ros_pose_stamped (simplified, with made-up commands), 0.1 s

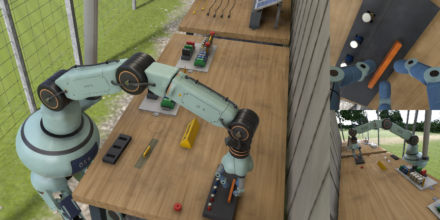R 636 91 50, 0 0 -100, 96 28 0, 30, tips 0 -23 147, 20 12 146, -20 11 147. Base. Camera 895 -664 935, -46 65 -60, 82 57 0
pose: {position: {x: 0.6364, y: 0.0911, z: 0.0501}, orientation: {x: 0.602, y: 0.799, z: 0.001, w: 0.002}}
gripper: {position: 0.0297}
thumb: {thumb_x: 0.0000, thumb_y: -0.0228, thumb_z: 0.1465}
index: {index_x: 0.0196, index_y: 0.0117, index_z: 0.1464}
middle: {middle_x: -0.0199, middle_y: 0.0114, middle_z: 0.1467}
base: {forward: 0.0000, left: 0.0000, turn_left: 0.000}

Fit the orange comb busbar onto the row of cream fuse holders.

pose: {position: {x: 0.6364, y: 0.0911, z: 0.0379}, orientation: {x: 0.602, y: 0.799, z: 0.002, w: 0.003}}
thumb: {thumb_x: 0.0000, thumb_y: -0.0235, thumb_z: 0.1462}
index: {index_x: 0.0195, index_y: 0.0116, index_z: 0.1463}
middle: {middle_x: -0.0201, middle_y: 0.0115, middle_z: 0.1465}
base: {forward: 0.0000, left: 0.0001, turn_left: 0.000}
